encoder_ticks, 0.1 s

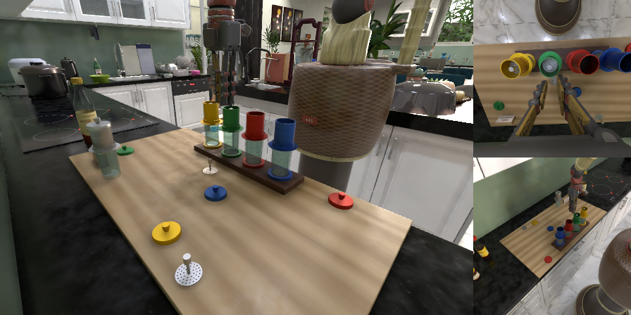R joints 9 13 36 96 0 35 -10, 545 -79 221, 0 0 -100, -3 100 0, 22. Torso joints 419. Camera 952 423 341, -61 -66 -43, -74 67 1
2148,2199,2453,3140,2049,2448,1929,22,419

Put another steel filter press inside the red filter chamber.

2132,2261,2440,3077,2050,2462,1943,28,419
